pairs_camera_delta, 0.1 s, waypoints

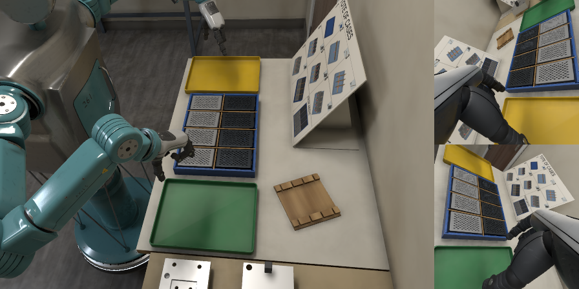R -94 47 805, 8 64 76, 72 -57 40, 51, tips 15 2 125, 16 93 125, 6 43 74. L -6 -333 1153, 8 64 76, -56 -61 57, 70, tips 15 12 123, 15 -103 125, 6 -43 74. Base. Camera 826, -8 -64 -76

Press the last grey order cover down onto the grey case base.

done
